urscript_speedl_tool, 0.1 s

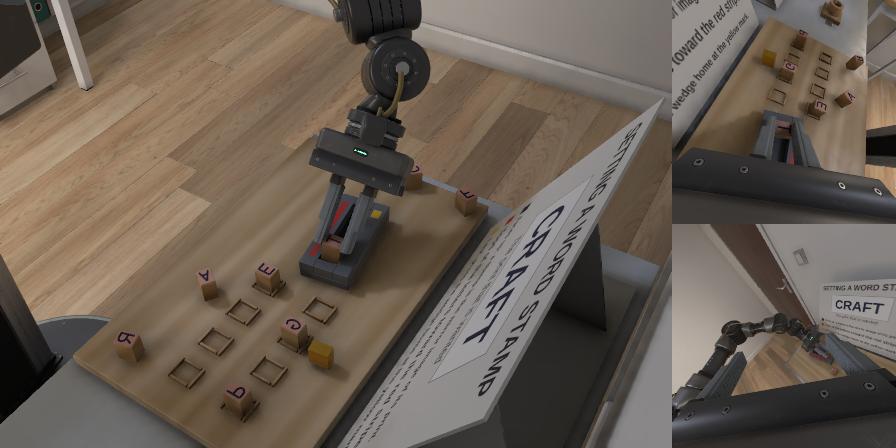R -256 203 518, 81 33 48, 37 34 -86, 110. L -18 611 598, -35 72 -59, -90 -10 42, 23. Camera 680, -2 70 71, 100 3 0

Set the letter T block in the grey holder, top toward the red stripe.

speedl(in_tool([0.000, 0.000, 0.000, 0.00, 0.00, 0.00]), a=5) # right
rq_move(0) # right
speedl(in_tool([-0.008, 0.004, 0.026, 0.16, -0.01, 0.16]), a=5) # left
rq_move(254) # left
